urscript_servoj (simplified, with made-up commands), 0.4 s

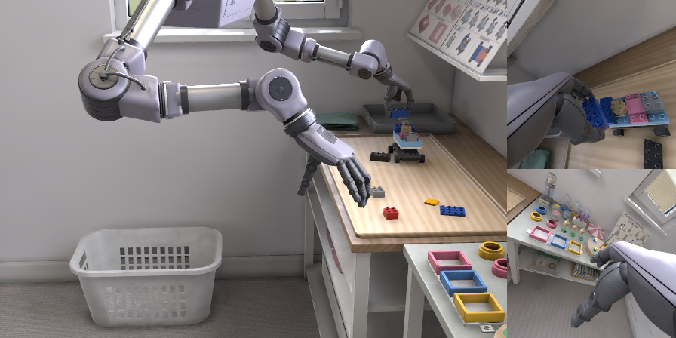R joints -24 51 126 27 -58 32, 397 -406 254, 0 0 -100, 100 0 0, 96, tips 15 -12 123, 26 105 124, 5 106 125, -16 106 122, -40 102 103. L joints -11 45 85 16 -50 53, 407 623 151, -1 0 -100, -73 -68 0, 57, tips 14 -12 125, 24 -84 126, 5 -84 125, -12 -42 56, -28 -40 51. Torso joints 736. Base. Camera 623 -1585 732, -29 90 -34, 95 31 -1
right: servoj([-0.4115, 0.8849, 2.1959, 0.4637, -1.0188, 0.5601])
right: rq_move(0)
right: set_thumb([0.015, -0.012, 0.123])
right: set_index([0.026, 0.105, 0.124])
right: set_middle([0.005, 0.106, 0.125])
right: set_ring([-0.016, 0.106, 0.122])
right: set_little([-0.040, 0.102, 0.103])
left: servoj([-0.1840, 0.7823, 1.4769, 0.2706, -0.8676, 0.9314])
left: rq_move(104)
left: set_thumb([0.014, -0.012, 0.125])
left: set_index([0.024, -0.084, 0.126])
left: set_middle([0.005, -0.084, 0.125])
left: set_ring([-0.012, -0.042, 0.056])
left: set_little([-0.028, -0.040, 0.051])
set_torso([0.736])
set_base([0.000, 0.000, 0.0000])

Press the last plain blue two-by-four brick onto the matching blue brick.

left: servoj([-0.1279, 0.8080, 1.4067, 0.5308, -0.7373, 0.4921])
left: rq_move(143)
left: set_thumb([0.019, -0.055, 0.112])
left: set_index([0.022, -0.061, 0.122])
left: set_middle([0.005, -0.061, 0.119])
left: set_little([-0.027, -0.039, 0.052])
